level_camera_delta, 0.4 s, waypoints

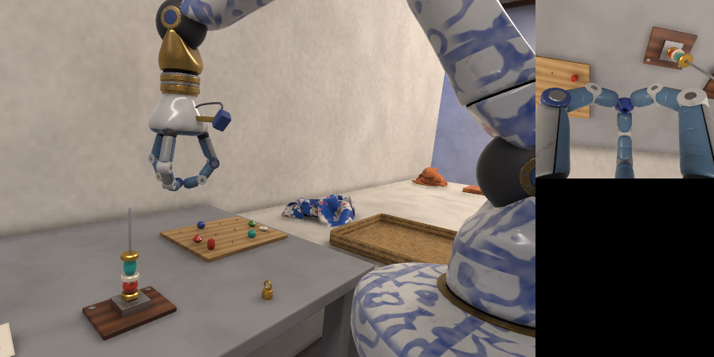R -140 112 517, -1 100 0, -90 -1 -44, 17, tips 0 -17 131, 14 8 132, -15 8 132. Base. Camera 272, 1 16 99, 100 -7 0

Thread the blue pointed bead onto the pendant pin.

R470488416500482501485t500503499i494497497m506497497 B500500500
